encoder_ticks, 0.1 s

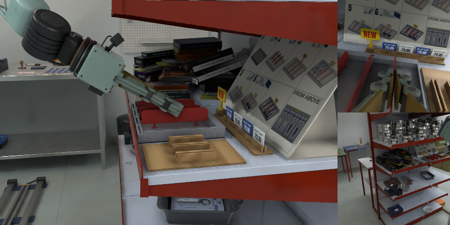R joints 45 36 91 85 37 68, 894 -589 385, 85 -1 -53, -1 -100 1, 1. Torso joints 21. Base. Camera 745 -1328 599, 18 94 -29, 98 -18 0
2564,2462,3086,3018,2467,2821,1,21,0,0,2048

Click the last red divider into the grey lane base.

2564,2464,3088,3022,2466,2816,0,21,0,0,2048
